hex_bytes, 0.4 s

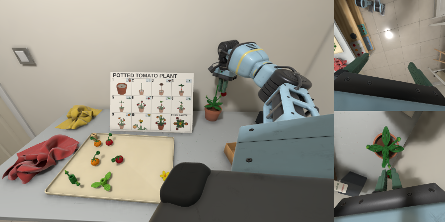R 300 295 691, 10 99 7, -59 0 81, 13. L -414 52 -243, 0 100 0, -50 0 -87, 110. Base. Head -60 32. Camera 463, 0 53 85, 100 0 0

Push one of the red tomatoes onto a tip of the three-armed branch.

806803818800800800FF0800800800800800800000800800800800800
